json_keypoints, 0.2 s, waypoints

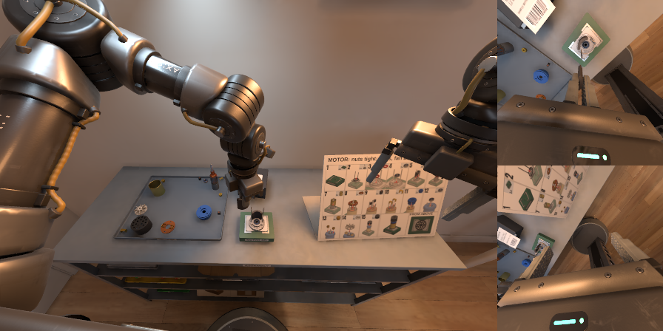R 359 -267 340, 0 0 -100, -64 -77 0, 110. L 414 51 192, -1 1 -100, -84 -54 0, 8. Base. Camera 133 9 587, 73 8 -67, 11 -99 0
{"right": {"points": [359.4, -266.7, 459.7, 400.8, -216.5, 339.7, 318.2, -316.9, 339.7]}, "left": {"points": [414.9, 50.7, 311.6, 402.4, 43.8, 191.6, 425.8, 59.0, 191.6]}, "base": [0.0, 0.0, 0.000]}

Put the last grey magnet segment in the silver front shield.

{"right": {"points": [359.4, -267.2, 459.5, 400.7, -216.9, 339.6, 318.1, -317.4, 339.5]}, "left": {"points": [413.4, 17.0, 311.5, 403.4, 14.6, 191.5, 422.3, 21.1, 191.5]}}
